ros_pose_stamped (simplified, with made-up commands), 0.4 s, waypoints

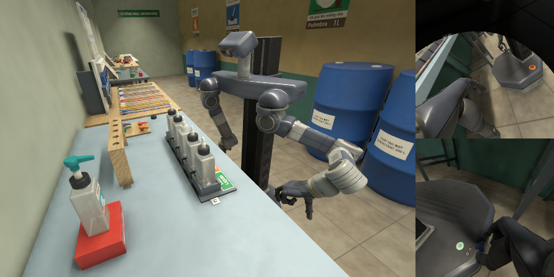R -59 -241 274, -13 48 -87, 99 -2 -15, 19, tips 15 23 124, 15 71 126, 6 44 75, -10 40 66, -22 39 60. L 241 450 686, -1 0 -100, 0 100 0, 94, tips 15 8 124, 24 -101 125, 6 -101 125, -10 -40 66, -21 -39 60. Base. Camera 759 663 1222, -53 -71 -46, -79 62 -5
right_pose: {position: {x: -0.0593, y: -0.2405, z: 0.2736}, orientation: {x: -0.703, y: -0.664, z: -0.122, w: 0.225}}
right_gripper: {position: 0.0191}
right_thumb: {thumb_x: 0.0152, thumb_y: 0.0232, thumb_z: 0.1243}
right_index: {index_x: 0.0148, index_y: 0.0708, index_z: 0.1258}
right_middle: {middle_x: 0.0063, middle_y: 0.0436, middle_z: 0.0746}
right_ring: {ring_x: -0.0098, ring_y: 0.0401, ring_z: 0.0664}
right_little: {little_x: -0.0217, little_y: 0.0392, little_z: 0.0600}
left_pose: {position: {x: 0.2412, y: 0.4496, z: 0.6864}, orientation: {x: 0.000, y: -1.000, z: -0.001, w: 0.003}}
left_gripper: {position: 0.0937}
left_thumb: {thumb_x: 0.0150, thumb_y: 0.0077, thumb_z: 0.1244}
left_index: {index_x: 0.0239, index_y: -0.1010, index_z: 0.1255}
left_middle: {middle_x: 0.0061, middle_y: -0.1010, middle_z: 0.1251}
left_ring: {ring_x: -0.0096, ring_y: -0.0400, ring_z: 0.0662}
left_little: {little_x: -0.0214, little_y: -0.0387, little_z: 0.0599}
base: {forward: 0.0000, left: 0.0000, turn_left: 0.000}

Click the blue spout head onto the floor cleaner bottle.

right_pose: {position: {x: -0.0595, y: -0.2406, z: 0.2735}, orientation: {x: -0.703, y: -0.664, z: -0.122, w: 0.225}}
right_gripper: {position: 0.0059}
right_thumb: {thumb_x: 0.0153, thumb_y: 0.0310, thumb_z: 0.1243}
right_index: {index_x: 0.0160, index_y: 0.0588, index_z: 0.1253}
right_middle: {middle_x: 0.0069, middle_y: 0.0437, middle_z: 0.0742}
right_ring: {ring_x: -0.0095, ring_y: 0.0403, ring_z: 0.0660}
right_little: {little_x: -0.0215, little_y: 0.0392, little_z: 0.0601}
left_gripper: {position: 0.0938}
left_thumb: {thumb_x: 0.0150, thumb_y: 0.0079, thumb_z: 0.1246}
left_index: {index_x: 0.0238, index_y: -0.1006, index_z: 0.1255}
left_middle: {middle_x: 0.0060, middle_y: -0.1012, middle_z: 0.1251}
left_ring: {ring_x: -0.0096, ring_y: -0.0399, ring_z: 0.0661}
left_little: {little_x: -0.0212, little_y: -0.0386, little_z: 0.0599}
